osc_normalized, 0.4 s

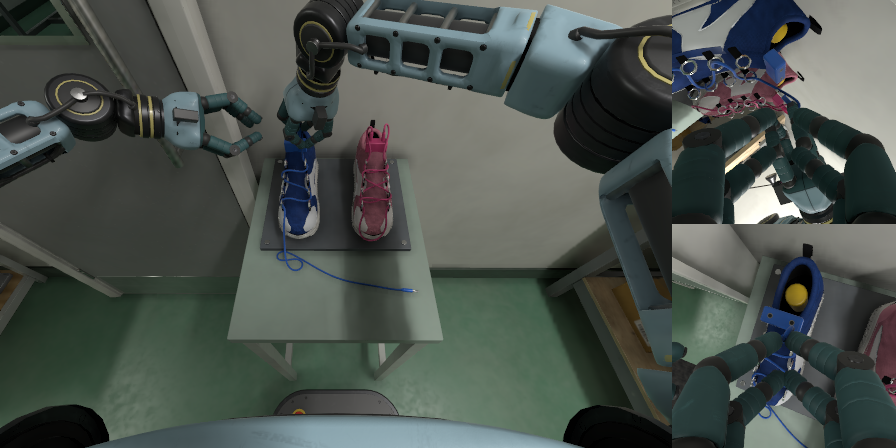R 583 65 1022, 29 25 -92, 32 -93 -16, 1, tips 19 -9 131, 19 8 132, -19 6 131, -19 -6 131. L 561 153 1050, 39 -82 -43, 75 1 66, 12, tips 19 14 131, 19 -14 131, -19 -14 131, -19 14 131. Base. Head 0 55. Camera 142 2 1370, 56 0 -83, 0 -100 0

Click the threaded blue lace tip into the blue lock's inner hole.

[0.072, 0.020, -0.027, -0.154, -0.070, 0.056, 0.99, 0.000, 0.000, 0.000, 0.000, 0.000, 0.000, 0.000, 0.000, 0.000, 0.000, 0.000, 0.000, 0.002, 0.000, 0.002, 0.001, -0.004, 0.002, 0.77, 0.000, 0.000, 0.000, 0.000, 0.000, 0.000, 0.000, 0.000, 0.000, 0.000, 0.000, 0.000, 0.000, 0.000, 0.000, 0.000, 0.000]
